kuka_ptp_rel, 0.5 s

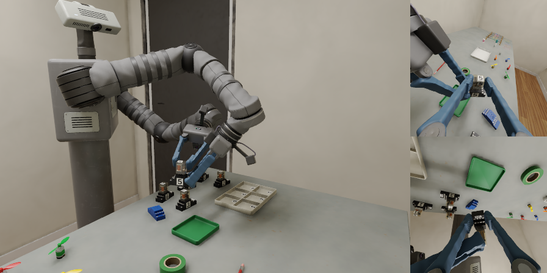R joints 108 -16 123 100 15 104 101, 351 -382 155, -55 25 -80, -37 -93 -3, 29. L joints 47 -16 -56 76 111 -87 -21, 326 -358 199, -50 -76 -42, -86 50 11, 27. Camera 222 -1122 444, 21 95 -21, 98 -22 0

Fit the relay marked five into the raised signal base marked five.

R: GRIP(0.5)
L: PTP_REL {A1 -0.18, A2 -0.02, A3 -0.23, A4 -0.18, A5 -0.41, A6 0.10, A7 -0.28}
L: GRIP(0.4)
